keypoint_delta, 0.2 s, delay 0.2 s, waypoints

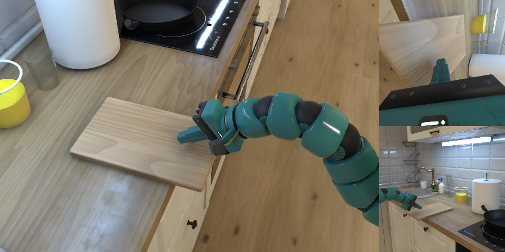R -9 638 558, -75 61 26, -57 -80 20, 0. Camera 688, 0 73 68, 100 0 0

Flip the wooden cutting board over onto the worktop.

R524489491491492504479462508
